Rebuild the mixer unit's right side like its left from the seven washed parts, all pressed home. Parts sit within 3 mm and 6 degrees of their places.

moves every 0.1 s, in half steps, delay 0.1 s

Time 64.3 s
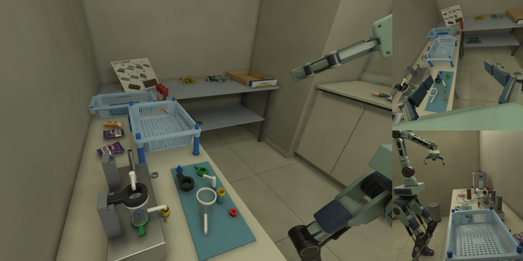C529 R567517358458555572582489557138e669442341

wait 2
Re497500508
hold
Re494500513
hold
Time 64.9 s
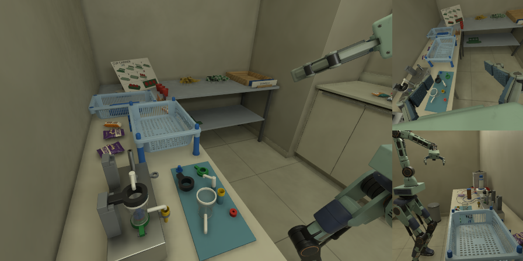C529 R567517358458555572582489557138e669442343

hold
hold
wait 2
B501498500
B503494500
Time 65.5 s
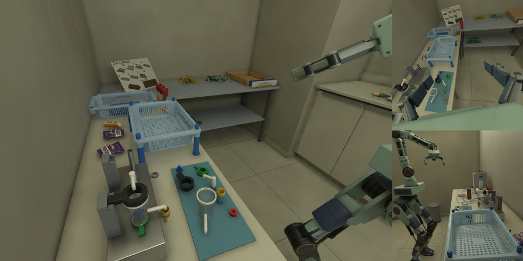C529 R567517358457555572582489557138e668442344

B504491500
B506488500
B507485500
B509482501
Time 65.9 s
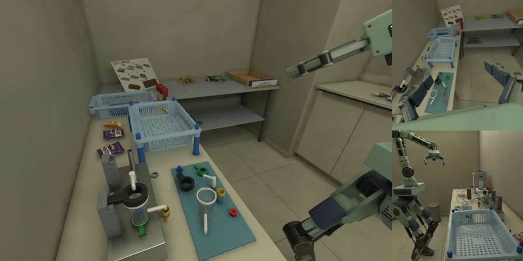C529 R565517361457555572582489557138e665442348

B510479501
B511477500
B513474500
B514471501
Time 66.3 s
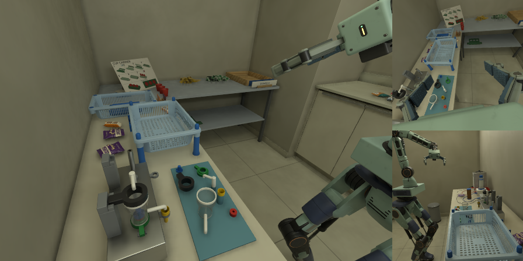C529 R559517370457555572582489557138e659442357

B515469501
B516467500
B517465500
B518464501
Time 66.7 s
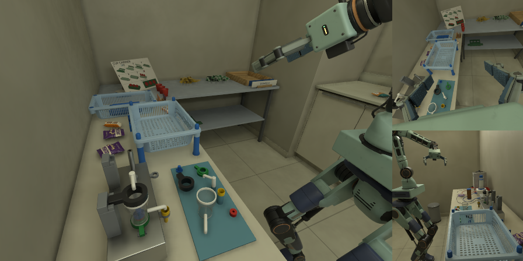C529 R550517382457555572581489557138e650442370

B518463501
B518462501
B519461500
B519461500
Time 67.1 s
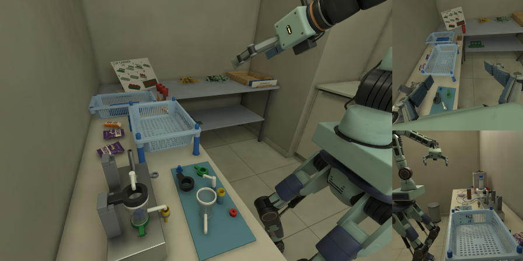C529 R539517399457555571581489557138e640442385

B519460501
B519460501
B519461501
B519461501
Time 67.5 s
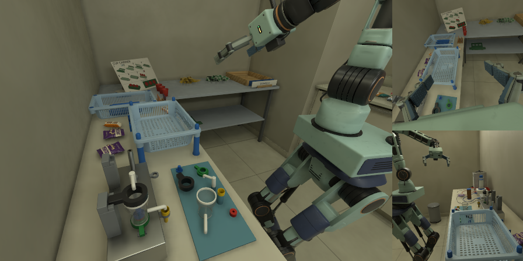C529 R529517412457555571581489557138e629442401

B519462501
B518463500
B517464500
B516466501
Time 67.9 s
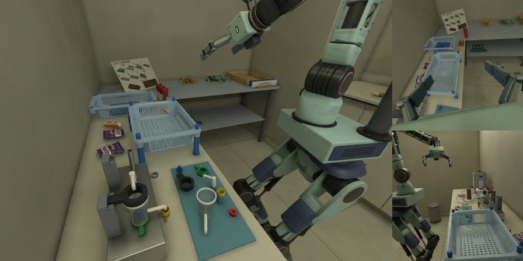C529 R519517427457555571581489557138e619442416

B516469501
B515471500
B513472500
B512475501
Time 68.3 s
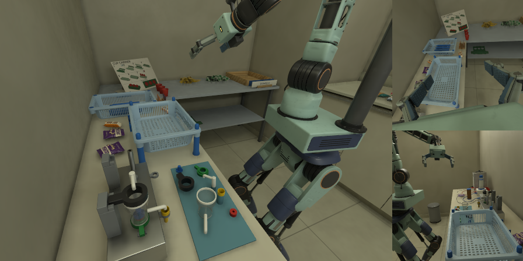C529 R509517441457555571581489558138e610442428

B511477501
B510480500
B508482500
B507486500
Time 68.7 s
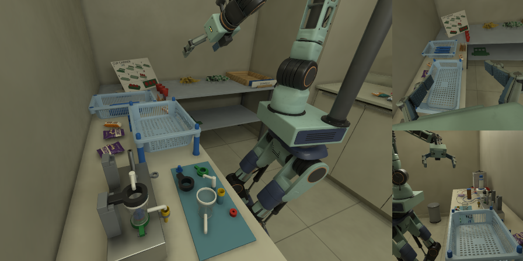C529 R504517448457555571581489558138e605442436

B505489500
B504493500
B502496500
hold
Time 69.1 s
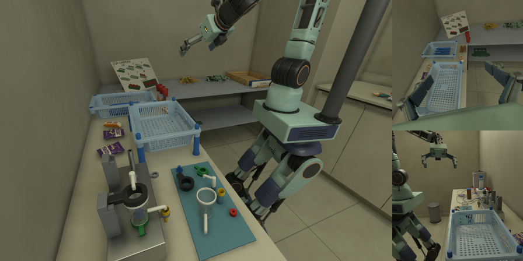C529 R501517452457555571581489558138e602442439

hold
R510512470500498500460
R518526437498494501460
R526536408498488501460
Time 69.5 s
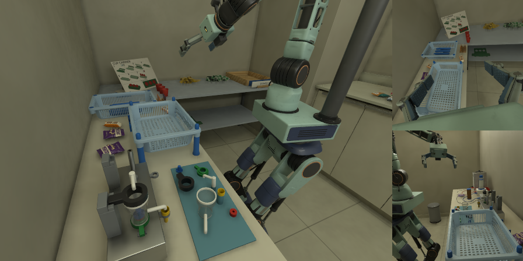C529 R503519448456555571580489559132e601442438

R531544393497484499460
R534548388496480500460
R532548389496478500460
R534554388495474498460
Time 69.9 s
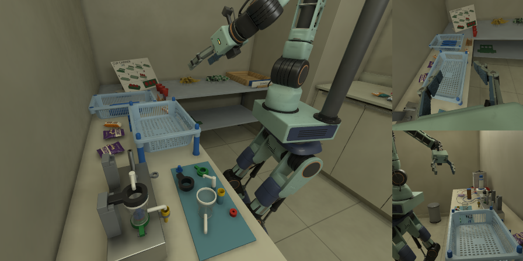C529 R509528425447556563572491569077e597442434

R533556391495472498470
R533560391493472498500
R531562393493472498500
R530566394492470497500
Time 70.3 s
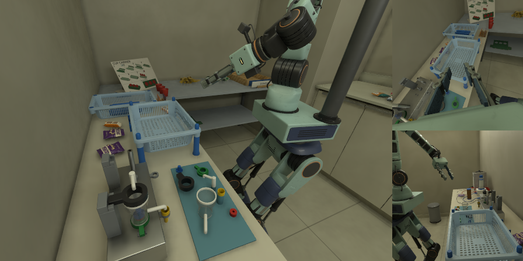C529 R516540402435558550557493582040e590442424

R530568396494470496500
R529570398494470496500
R529572398494470496500
R530576400494470496500
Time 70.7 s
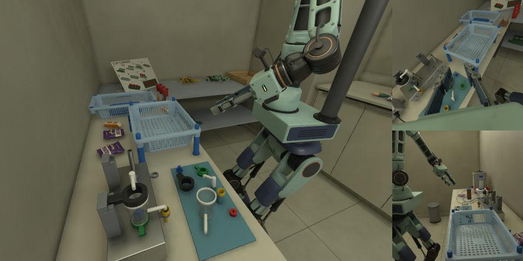C529 R522554380427560533538495592040e582445410

R529580403494470496500
R527584410494472496500
R526594419494474496500
R521602434495478498500e480558405
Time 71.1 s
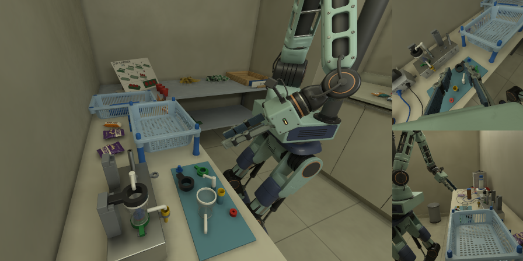C529 R528572359424563515518498598040e575454390

R515606449497480497500
R510596466497484497500
R504576481497488497500
R500550494
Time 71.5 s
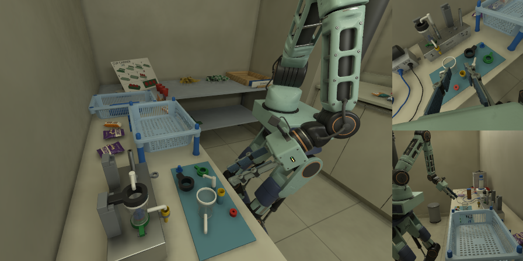C529 R531595349423564504504500600040e572467373

R500534500
R500516500
hold
hold
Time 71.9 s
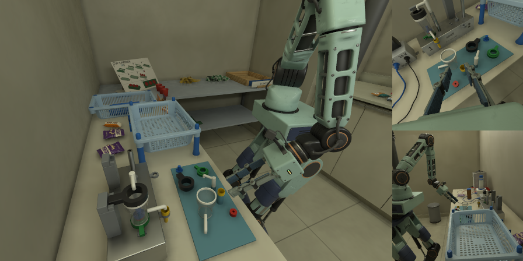C529 R531599349423564503503500600040e571471370

R498500501500498500500
hold
hold
hold
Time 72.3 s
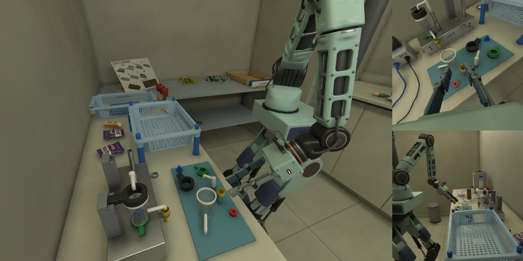C529 R531599349423564502502500600040e571471370

R486512508
R471524518501502502500
R468530521
R474530515
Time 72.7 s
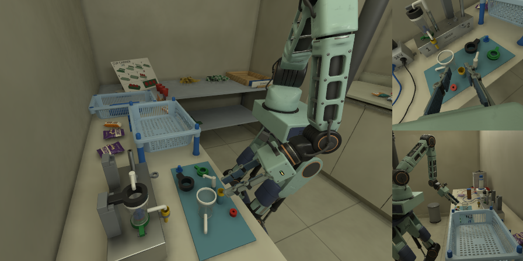C529 R526603352423564503503500600040e568474368

R487528510
R494522502
R500512500
hold
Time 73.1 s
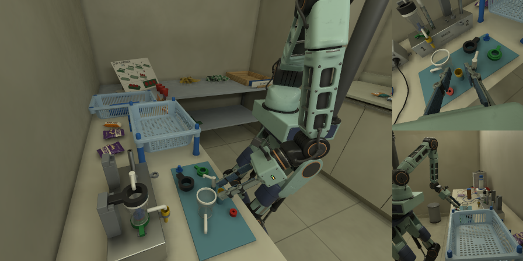C529 R524608353423564503503500600040e566478365

hold
R500500500502500499460
hold
hold
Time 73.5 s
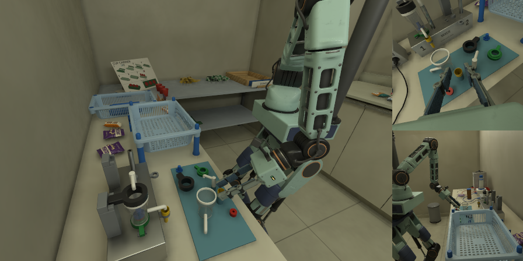C529 R524608353423564503503499600030e566478365

hold
hold
hold
hold
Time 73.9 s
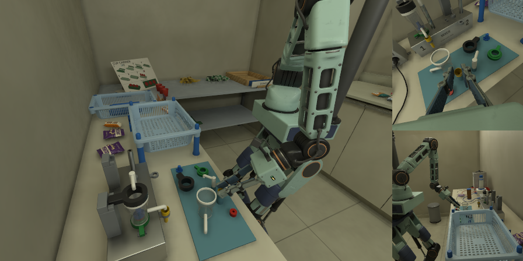C529 R524608353423564503503499600022e566478365

hold
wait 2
R500478500
R500452500
R501436502
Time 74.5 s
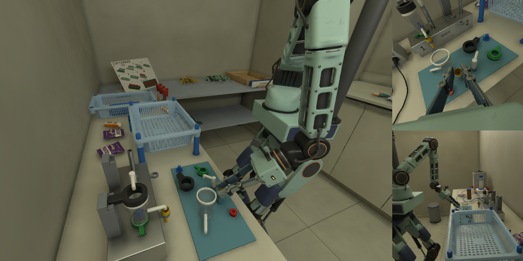C529 R524605353423564503503499600022e567473369

R494430502
R476424509
R452420519500498500500
R428436530
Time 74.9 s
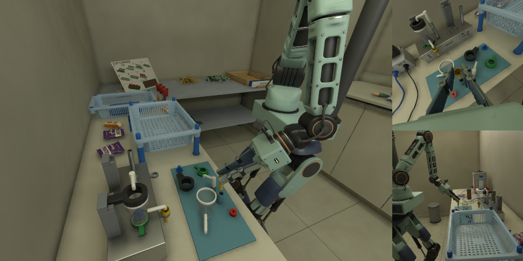C529 R520587355423564503503499600022e570460383

R411452537498496501500
R404470540
R403480542501496502500
R398490540501496502500
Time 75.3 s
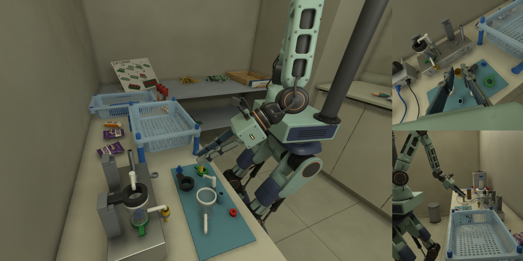C529 R500580364423564500500499600022e566454396

R400498535500496500500
R399510527
R401522517498498501500
R419532506498498501500
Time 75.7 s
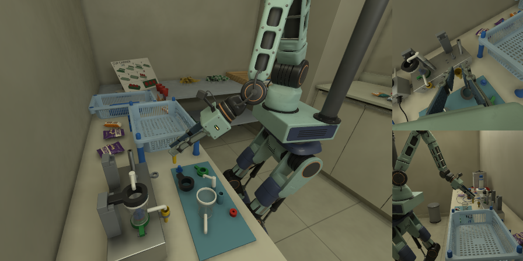C529 R478582370424565499498500600022e556457399

R438536496
R462530491500498500500
R477522492
R492510495
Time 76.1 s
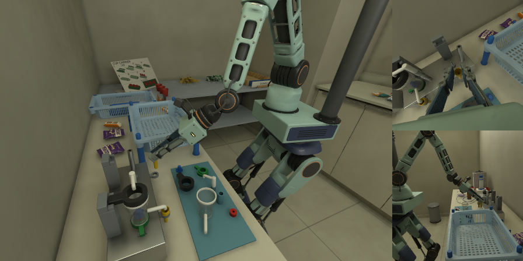C529 R468587369424565498497500600022e548463396

hold
hold
hold
hold
R502514499
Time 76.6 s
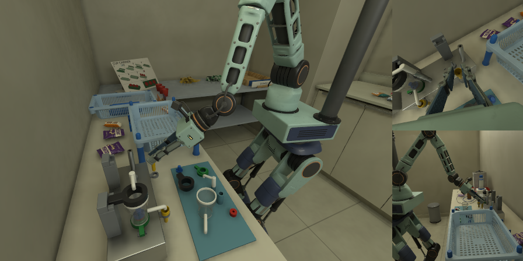C529 R468588369424565498497500600022e548463396

R504526499501500502500
R502528499
R502524499
R500522500
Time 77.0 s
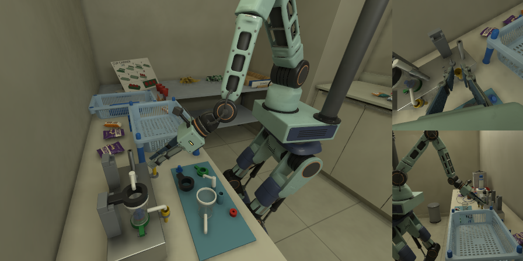C529 R468594369423564498497499600022e544467393

R500524500
R500524500
R500522500
R502522499
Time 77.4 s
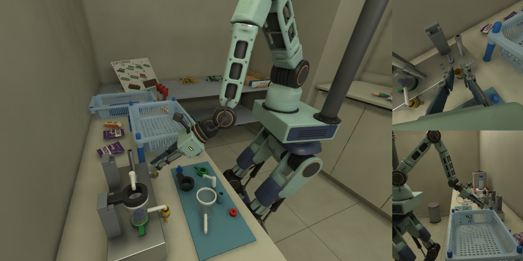C529 R468599369423564498497499600022e541471391

R500522500
R500524500
R500522500
hold
